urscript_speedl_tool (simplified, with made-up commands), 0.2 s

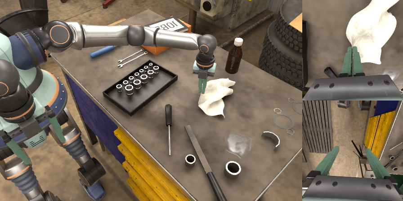R -280 515 329, 0 100 0, 76 0 65, 80. L 181 753 746, 2 100 -2, 95 -3 -32, 3. Camera 1651, -3 73 68, 100 4 0

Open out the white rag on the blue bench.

right: speedl(in_tool([0.000, 0.000, 0.000, 0.00, 0.00, 0.00]), a=5)
right: rq_move(0)
left: speedl(in_tool([-0.003, 0.006, -0.057, 0.02, 0.00, 0.01]), a=5)
left: rq_move(254)
